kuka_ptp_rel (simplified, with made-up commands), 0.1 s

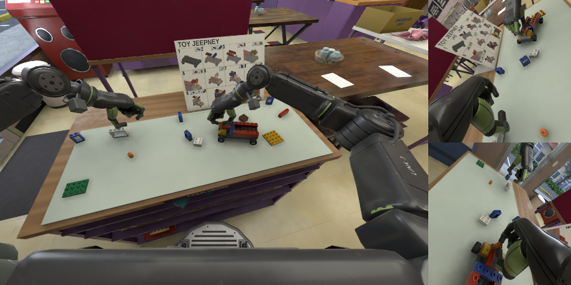R joints 79 29 -76 85 102 -65 -34, 504 -24 70, -2 3 -100, 9 100 3, 3, tips 18 33 106, 18 59 108, 6 45 63, -10 43 56, -22 42 51. L joints 84 73 -77 105 100 -62 -15, 471 297 112, 0 -1 -100, -70 71 0, 19, tips 16 -23 107, 17 -71 108, 6 -44 74, -10 -41 66, -21 -39 60. Torso joints 276. Base. Head 0 52. Camera 97 1 477, 61 0 -79, 0 -100 0

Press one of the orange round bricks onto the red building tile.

R: PTP_REL {A1 -0.39, A2 0.36, A3 0.17, A4 0.49, A5 -0.23, A6 0.68, A7 -0.25}
R: GRIP(0.0)
